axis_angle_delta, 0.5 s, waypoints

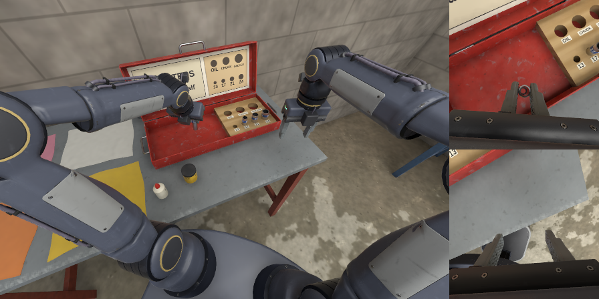R 473 -79 181, 0 0 -100, 34 -94 0, 69. L 482 276 140, 49 6 -87, 11 -99 0, 18. Base. Camera 44 22 591, 59 18 -79, 29 -96 0

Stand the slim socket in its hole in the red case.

right position: 0.0 0.0 0.0
left position: 10.8 -12.4 -1.2; rotation: 0.00 -0.02 -1.00 10.6; gripper: 0.0
base: 0.0 0.0 0.0
